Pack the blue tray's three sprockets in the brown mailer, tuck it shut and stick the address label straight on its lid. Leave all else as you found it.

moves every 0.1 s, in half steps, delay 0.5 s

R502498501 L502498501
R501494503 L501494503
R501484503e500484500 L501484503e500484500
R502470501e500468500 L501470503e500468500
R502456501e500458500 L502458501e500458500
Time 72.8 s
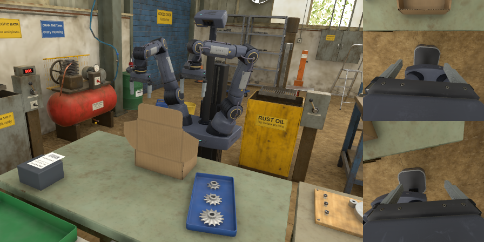C520 R446598612500600500414500551110e465533688 L517582575500600500414500550110e588531606

R502448501e500458500 L502448501e498458499
R502448501e500458500 L502446501e498458499
R502454501e500458500 L501454503e500458500
R501456503e500460500 L501458503e500458500
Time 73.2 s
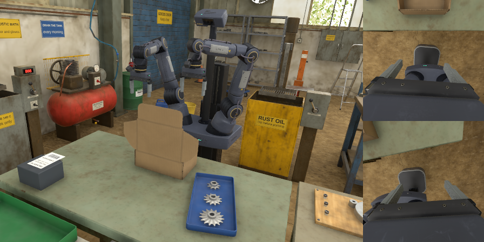C520 R446595612500600500414500551110e465532688 L517580575500600500414500550110e588530606

R501456503e500458500 L501458503e500458500
R501460503e500460500 L504460501e500460500
R504458501e500460500 L504458501e500460500
R502462501e500460500 L502462501e500460500
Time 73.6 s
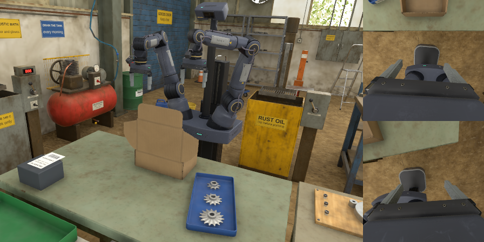C520 R446585611500600500414500551110e465523688 L517569575500600500414500551110e588521606

R502460501e500458500 L501460503e500458500
R501466503e498458499 L501466503e500458500
R501478503e498468499 L501478503e502466501
L502492501
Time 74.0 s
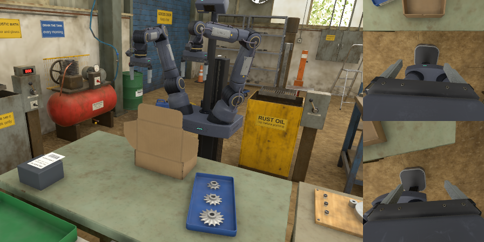C520 R446575612500600500414500551110e465514688 L517560575500600500414500550110e588512606

hold
hold
hold
hold
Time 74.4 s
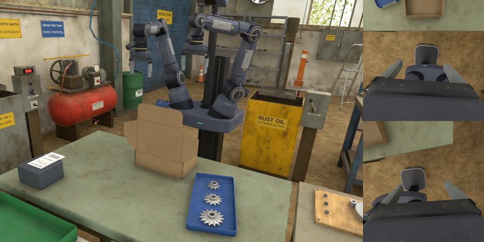C520 R446568612500600500414500551110e465505688 L517553575500600500414500551110e588503606

B504505499
B511515498
B519528496
B526538495
B531544494
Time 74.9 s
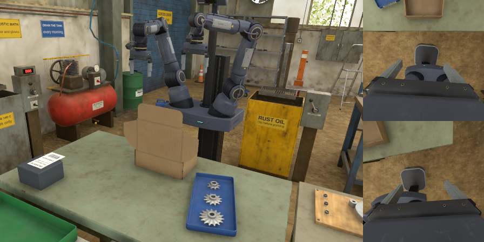C520 R446568612500600500414500551110e465504688 L517553575500600500414500550110e588501606

B534547494
B532545494
B529542495
B523533496
